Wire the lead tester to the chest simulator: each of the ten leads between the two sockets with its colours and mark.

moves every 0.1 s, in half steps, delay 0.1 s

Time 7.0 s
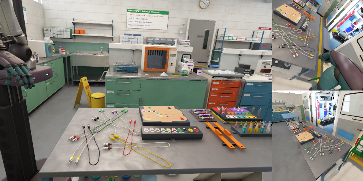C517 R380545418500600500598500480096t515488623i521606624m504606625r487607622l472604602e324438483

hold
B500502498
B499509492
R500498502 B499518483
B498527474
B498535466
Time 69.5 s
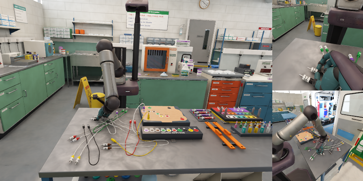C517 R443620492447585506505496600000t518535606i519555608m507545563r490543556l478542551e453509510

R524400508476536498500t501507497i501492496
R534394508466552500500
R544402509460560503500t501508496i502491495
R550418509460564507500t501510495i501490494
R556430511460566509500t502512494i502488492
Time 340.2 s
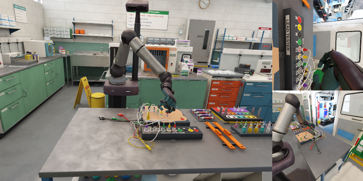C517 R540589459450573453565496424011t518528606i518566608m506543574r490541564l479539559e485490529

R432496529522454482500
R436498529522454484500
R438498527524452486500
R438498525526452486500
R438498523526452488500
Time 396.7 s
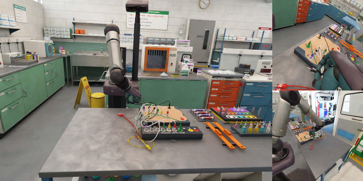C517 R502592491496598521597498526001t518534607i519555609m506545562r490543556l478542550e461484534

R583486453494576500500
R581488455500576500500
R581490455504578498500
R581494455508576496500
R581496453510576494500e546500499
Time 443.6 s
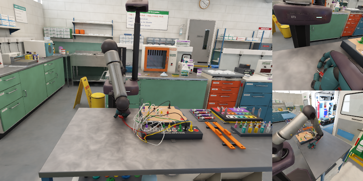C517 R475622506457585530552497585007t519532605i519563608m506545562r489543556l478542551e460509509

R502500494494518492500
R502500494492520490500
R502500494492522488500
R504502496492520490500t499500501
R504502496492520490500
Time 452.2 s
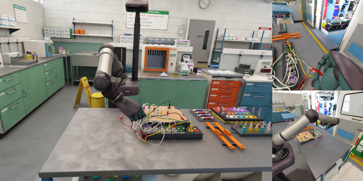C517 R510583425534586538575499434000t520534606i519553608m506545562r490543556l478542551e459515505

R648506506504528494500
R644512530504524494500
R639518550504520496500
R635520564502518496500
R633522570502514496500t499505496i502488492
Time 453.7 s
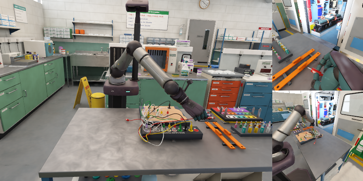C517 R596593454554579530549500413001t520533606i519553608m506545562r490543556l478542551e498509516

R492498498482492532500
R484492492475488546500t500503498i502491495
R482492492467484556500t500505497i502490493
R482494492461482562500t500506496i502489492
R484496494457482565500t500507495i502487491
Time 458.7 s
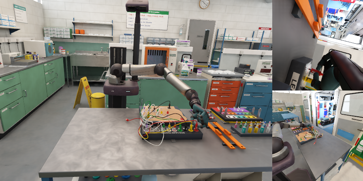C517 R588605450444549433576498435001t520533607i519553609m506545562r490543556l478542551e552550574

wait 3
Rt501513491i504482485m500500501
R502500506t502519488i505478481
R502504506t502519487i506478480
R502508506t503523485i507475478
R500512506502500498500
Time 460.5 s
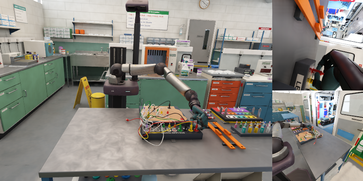C517 R588609450446554435576498435000t517535606i518555610m506545563r490543556l478542551e552549573

R500510504t503518488i506476481m500500499
R502502502t502514491i505479485r500500499
R502498502t502509494i504483489
R502494502t501506496i503486491
Rt501505496i503488492
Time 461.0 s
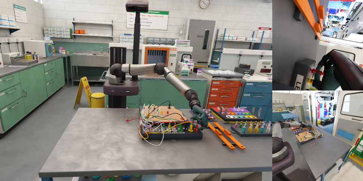C517 R588608450446554436575498434000t517534607i519554610m507545562r490543555l478542551e552548572

R500494504t500504496i502489493
Rt500503496i502491494
Rt500503497i502491495
Rt499502497m500500501r500500501
Rt499502498i500494496l500500501
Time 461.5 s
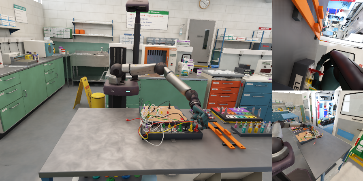C517 R588608450446554436575498434001t519533607i520554610m507545562r490543555l478542550e552548572

R500496506t499501499i499497498r499500500
R504490508t500499500i499501500m500500499r500500499l500500499
R510472516t500497500i500503500m500500499l500500499
R514450526502498498500t500495501i500505500
R496424532510498498500t499491499i499513498m500499505r500500503l500500503
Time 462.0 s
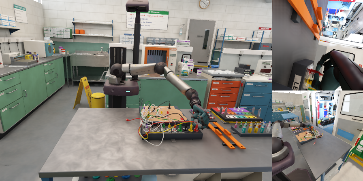C517 R589606451446554436576498435003t518532607i520555610m507545562r490543555l478542550e552547573

R468408534520498496500t499497499i498510498m500499508r500499504l501499504
R426416533534496494500t499500499i498506498m500499509r500498507l501498506
R394442535544494491500t500503500m500500506r500499504l501499503
R376466534552494491500m500500504l501498504
R378480534556494489500m500500503r500500502
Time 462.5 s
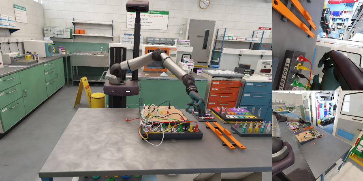C517 R580590458449567445577507437012t517527607i518566608m507544571r490541561l478540556e543518573

R384486529556494487500l501499503
R390490527554494485500r500500502l500500502
R392492527552492483500r500500502
R394496525552492481500
R394498523550488479500
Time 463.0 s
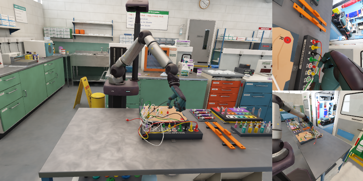C517 R552588466459589478583525450011t518528607i517566608m507543574r490541565l479539559e507487551

R396502523548486477500r500499501
R394504523546480475500
R394510523546476471500e403502437
R390514523548470469500
R388520523550464467500
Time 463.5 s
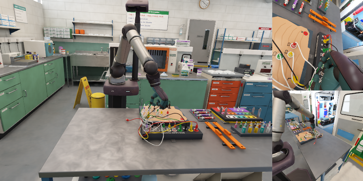C517 R530590471476597507593525473011t518528607i517566608m507543574r490540566l479539559e483484538

R386528523550458467500
R386540523550452467500
R390556525550450471500
R396568523546452477500
R412576521540458484500
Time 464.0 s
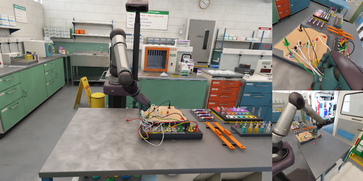C517 R509596477489593534599508509011t518528607i517566608m507543574r490540566l479539559e470494522

R432578517530468490500
R456570513520480496500
R474556508510490498500
R488532506
R494514504
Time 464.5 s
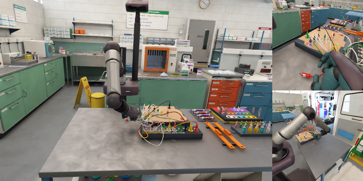C517 R495612480486585551595496532011t518528607i517566608m507543574r490540566l479539559e464513506

hold
hold
R494510518500496500500e508502500
R490520532500494500500
R489532540500490502500l501499500
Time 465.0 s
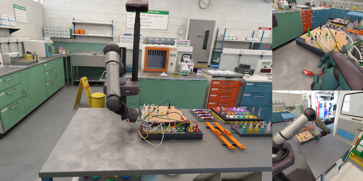C517 R494615483485585551594496534011t518528607i517566608m507543574r490540566l479539559e465513506

R488538536500488502500
R492538528500490502500
R494532518500494500500
R496520508500496500500
R496510504
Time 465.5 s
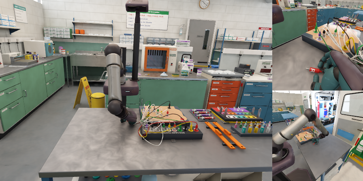C517 R492622487481585550592497540011t518528606i517566608m507543574r490540566l479538560e466514505

Rl500501500
hold
Rt498499501
hold
Rt498504501i500495500
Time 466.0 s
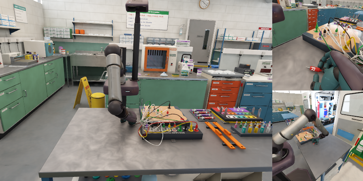C517 R492622487481585549591497541011t519529606i517566608m507543574r490540566l479539560e466515505

R500506510t499504501
R502506514i501495500
R502506516i501495500
Rt499501500i501495500
Rt499502501i501495500
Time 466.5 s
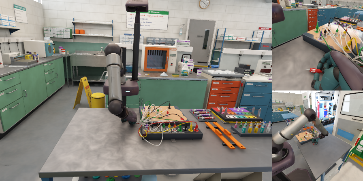C517 R493622488481585549591497541003t519533606i518559608m507543574r490540566l479539560e466514505

Ri500499500
Rt499502499i500496498m500500499l500500499
Rt500506497i501492496m500500497r500500497l500500497
Rt500509495i502489494
R498504504t500509496m500500497r500500497
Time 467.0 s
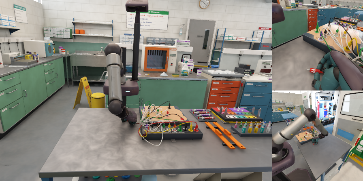C517 R493622489481585549591497541001t519534606i519556608m507544572r490540564l479539558e466514505

R498504504t500509496m500500497r500500497l501501497
Rm500500497
Rt500511495i502489494m500500497r500500497
R498496504t501515493i503486492m500500497r500500497l500500498
R498486504t501515492m500500497l500500498
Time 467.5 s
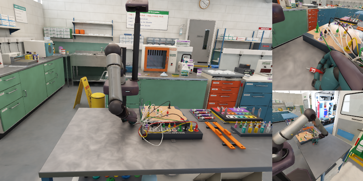C517 R493622489481585549591497541000t519534606i519555607m507544568r491540560l479540555e466514505

R498472504t501516492i503486492m500500497r500501497l500500498
R498456504t501516491i503485491m500500497l500501498
R498446502t500512494i502489494m500501498l500501498
R498440502t500508496i502492496m500501498r499501499
R498446502m500501499l500501499
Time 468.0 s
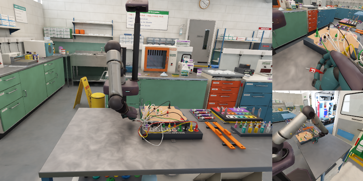C517 R493613489481585550591497541000t518534607i521555608m507544563r490541557l478541551e465508509

R498456502i499492496r499501499
R498476502r500502499
hold
R498498502
hold
hold
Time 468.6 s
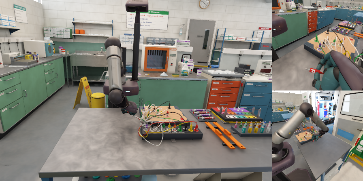C517 R493607489481585550591497541001t518534607i519555608m507545563r490543556l478542551e465505511

R500478488e508500500
R500460474e510498502
R500450468
R500454472
R500470482
hold
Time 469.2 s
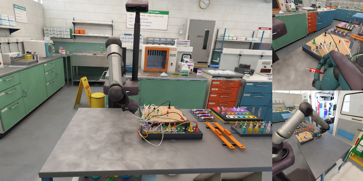C517 R493600484481585550591497541001t518534607i519555608m507545563r490543556l478542551e466504512

R498496500
hold
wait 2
Rl501499504
hold
Rl500499504
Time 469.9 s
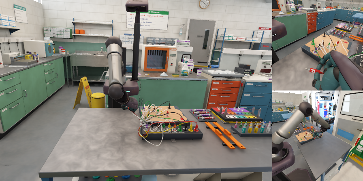C517 R493598483481585550591497541001t518534607i519555608m507545563r490543556l478542553e466504512

Rl500499505
hold
Rl500500505
Rl500500505
Rl500500505
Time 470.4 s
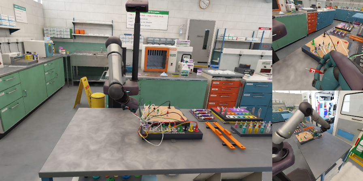C517 R493598483481585550591497541001t518534607i519555608m507545563r490543556l478540559e466504512

Rl500501505
Rl500501505
Rl501501505
Rl501502505
hold
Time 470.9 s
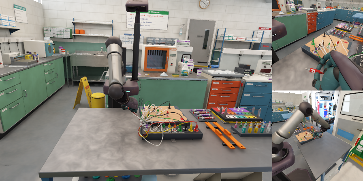C517 R493598483481585550591497541001t518534607i519555608m507545563r490543556l478541568e466504512

R496500500
R482504492500502500500
R466510482500506500500
R454518473500508500500
R452526469500510500500
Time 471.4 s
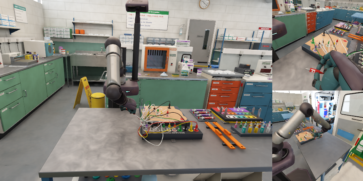C517 R490599481482585550592497539001t518534607i519555608m507545563r490543556l478543570e465505511

R454532467500512500500
R458536471498512500500
R466534474498508500500
R476530480498504500500
R486518490500502500500
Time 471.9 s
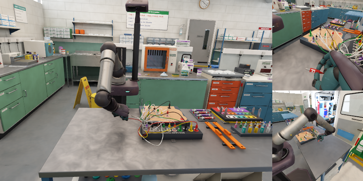C517 R481607473486585551595497532001t518534607i519555608m507545563r490543556l478543570e460512507

R492508496
hold
hold
hold
R500502496t500504499i501497499m499499511r500497510l501496490
R500506486t500506497i501495497m500499509r500497508
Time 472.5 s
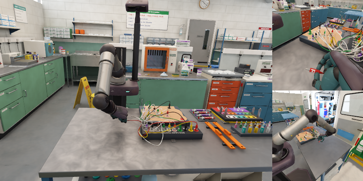C517 R480608472486585552595497531001t518534607i519555608m507545563r490543556l478543570e459515505

R500506476t501509496i502492496m500500503r500499503
R500502472m500500497r500500497l501500497
R500500480l501500497
R500500490m500500497r500500497
hold
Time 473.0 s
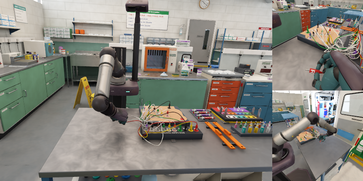C517 R481609467486585551595497531000t518534607i520555608m506543568r490541560l479539558e459520503

Rm500500497r500501497l501500497
hold
R498498498500504500500m500501498
R498500480500516498500m500501498r499501499l500500498
R497500458500530498500
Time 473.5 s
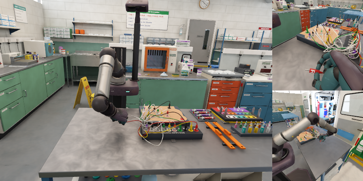C517 R481609466487584552596497529001t518534607i520555608m506544564r490541557l479539555e459520502

R499502444500538498500
R503502440500542500500r500501499l500501498
R505500440498544500500
R507500440498544500500
R511498440498544498500t501511494i500491494l500501499
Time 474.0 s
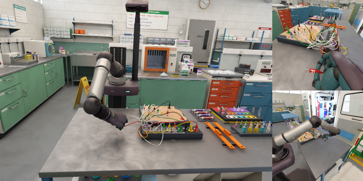C517 R483610452505585553600496496001t518534607i520555608m506545563r490543555l478540552e454527500

R517496442500544498500t501510495i500492495l500501499
R521492446500544500500t501509495e502508496
R525490448498542500500l500501499
R529486452498540500500
R533482454500538500500
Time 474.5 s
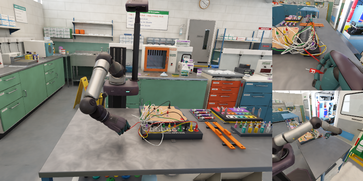C517 R488609440521585549594496467001t517534607i519555608m506545563r490543555l478541551e454528500

R549468451500540500500
R563454449500544500500
R577440455502540500500
R586434465504534500500t501510495
R592432475504526500500t501509496
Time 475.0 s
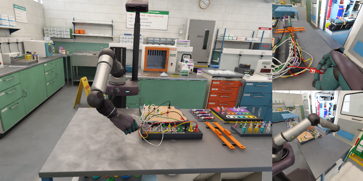C517 R502600429535584542580497439001t518534607i519555608m506545563r490543555l478542551e458522502

R596434487504522500500
R598438501504518500500
R600442513504516498500
R598450529504512498500e550456527
R595458543502510498500e546454531
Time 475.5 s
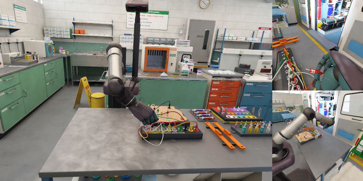C517 R527585429542582539569500427001t518534607i519555608m506545563r490543555l478542551e470510508

R589468559502508498500e540450537
R585476573
R583486583502504498500
R579494589500502498500
R575502591500502498500
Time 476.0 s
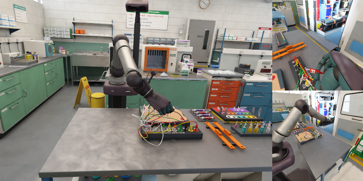C517 R545580443544581538565500424001t518534607i519555608m506545563r490543555l478542551e476500516

R573506593500502498500
R573512591502502498500
R569516589502502498500
R559516575
R543514559
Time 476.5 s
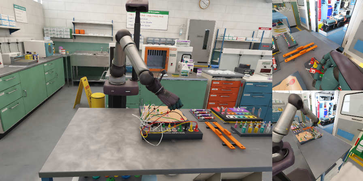C517 R563583465546580538564500423001t518534607i519555608m506545563r490543555l478542551e480492525

R524506536
hold
Rt501509495
hold
hold
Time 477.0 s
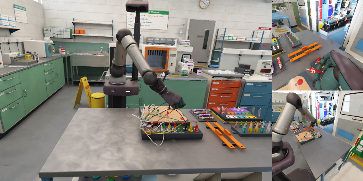C517 R566584469546580538564500423001t518534607i519555608m506545563r490543555l478542551e481491526

R510508516e512504498
R524514530500500498500e514504500
R539520544
R541522547
R541524549502500498500
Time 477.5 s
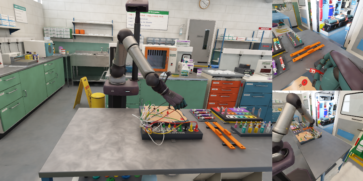C517 R571587474547580538564499423001t518534607i519555608m506545563r490543555l478542551e483491527

R541522549
R541522549
R541522549
R537520546
R530516538
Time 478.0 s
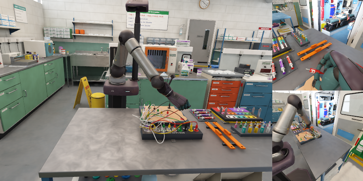C517 R580593485547579539564500423001t518534607i519555608m506545563r490543555l478542551e485493525

R518510524
Rt501511495i502491495
Rt501512494i502490494
Rt501514493i502488493
Rt501515492i502487492
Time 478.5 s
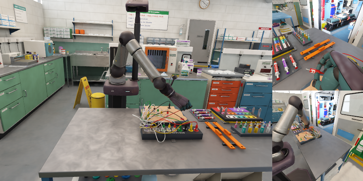C517 R583594488547579539564500423000t518534607i519555608m506545563r490543555l478542551e485495524

Rt502517491i503486491
Rt502517490i502485490
hold
hold
hold
hold
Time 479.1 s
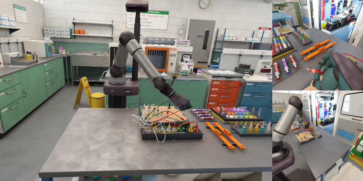C517 R583594489547579539564500423000t517535607i519555608m506545563r490543555l478542551e485495524

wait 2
R510498512
R522500520
R528500526
R526500524
R518498518
hold
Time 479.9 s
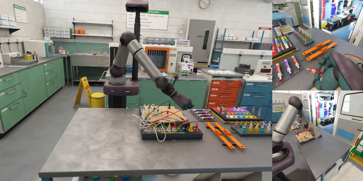C517 R587595492547579539564500423000t517535607i519555608m506545563r490543555l478542551e487495524

hold
hold
hold
R494498500492500508500
R488496494482500520500
R484492492468500534500
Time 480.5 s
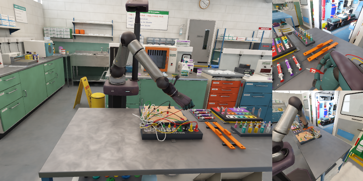C517 R588595492546580538564500423000t517535607i519555608m506545563r490543555l478542551e488495525

R482490490459500545500
R482490490455500549500e610470635
R484488490455500549500e610488637
R486490490455502549500e610508637
R488492490455502549500e614528641
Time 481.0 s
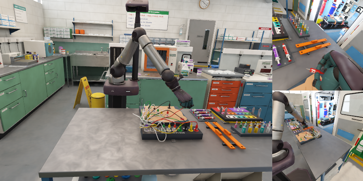C517 R583595489515598509565498424000t517535607i519555608m506545563r490543555l478542551e511488555

R488496492453502551500e618552645
R488498492449502555500e622582652
R488500492447502557500e620612655
R490502492445502557500
R490506492447502553500
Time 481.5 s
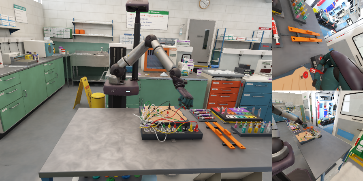C517 R579596485476593473565495425000t517535607i519555608m506545563r490543555l478542551e535506588

R490510494453502547500
R490514494459504541500
R494518498468502530500t503516491
R496518500478502522500t502512494i502489493
R498512502488500512500t501508496i501492495
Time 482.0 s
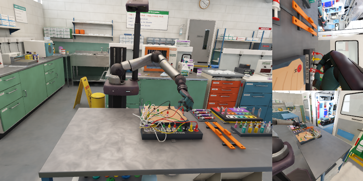C517 R576598482450570448566492425000t517535607i519555608m506545563r490543555l478542551e545531604

Ri501492495
R498500502
hold
hold
R500504502492502510500
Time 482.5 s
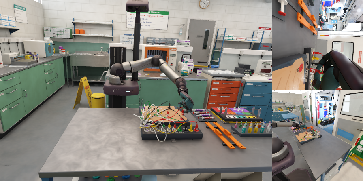C517 R576599482447564445567491426000t518534607i519555608m506545563r490543555l478542551e547537606

R504510502484504520500
R506514502478504528500
R506512502480504526500
R502512502486504518500
R500510502
